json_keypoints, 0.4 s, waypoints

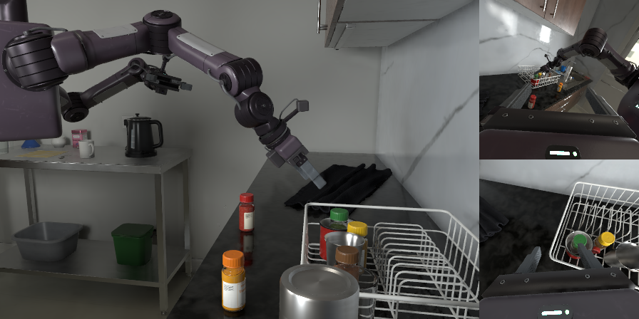R 573 -536 194, 61 -25 -75, -39 -92 -1, 74. L 498 34 409, -12 -99 -7, -97 10 24, 110. Camera -61 -1167 404, 56 81 -19, 82 -57 0
{"right": {"points": [499.5, -505.6, 284.0, 591.5, -492.8, 194.7, 555.0, -579.5, 194.1]}, "left": {"points": [512.0, 153.2, 417.0, 435.2, 40.6, 424.0, 560.8, 28.0, 393.2]}}

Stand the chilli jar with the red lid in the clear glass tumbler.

{"right": {"points": [459.4, -379.8, 279.4, 537.3, -327.3, 191.2, 543.4, -421.1, 190.8]}, "left": {"points": [512.4, 153.5, 416.8, 435.6, 40.9, 423.8, 561.3, 28.3, 393.1]}}
